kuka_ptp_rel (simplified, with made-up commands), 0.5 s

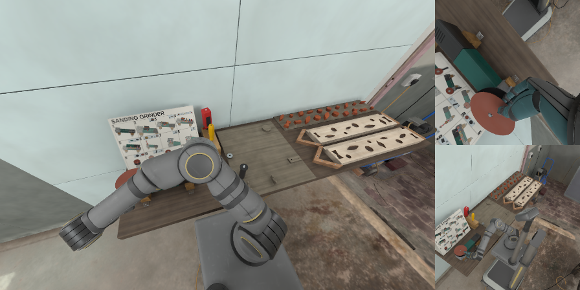R joints -32 43 59 97 101 -81 111, 319 396 149, 97 1 -24, -23 -9 -97, 1, tips 13 32 104, 18 46 106, 3 45 105. Torso joints 586. Base. Camera 14 139 675, 63 -17 -76, -27 -96 0

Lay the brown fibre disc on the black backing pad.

PTP_REL {A1 -1.51, A2 -0.60, A3 0.52, A4 1.97, A5 0.81, A6 -0.92, A7 2.83}
GRIP(13.9)
SET_thumb({thumb_x 0.0, thumb_y -4.5, thumb_z 0.0})
SET_index({index_x 0.1, index_y 4.3, index_z 0.0})
SET_middle({middle_x 0.0, middle_y 7.3, middle_z 0.0})
